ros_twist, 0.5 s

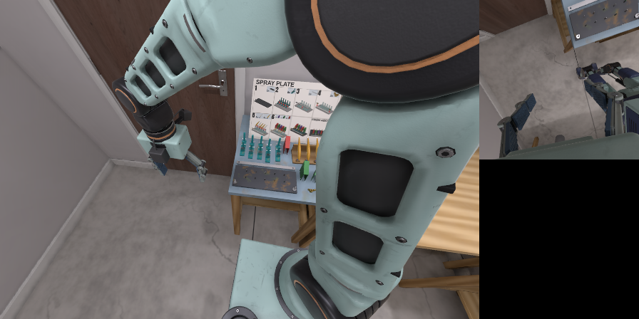R 239 371 272, 0 0 -100, 0 -100 0, 113. Base. Camera -8 149 741, 57 11 -81, 19 -98 0

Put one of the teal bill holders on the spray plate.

twist: {linear: {x: 0.193, y: -0.069, z: -0.088}, angular: {x: 0.00, y: 0.00, z: 0.03}}
gripper: {position: 0.037}
cmd_vel: {linear: {x: 0.000, y: 0.001}, angular: {z: 0.000}}
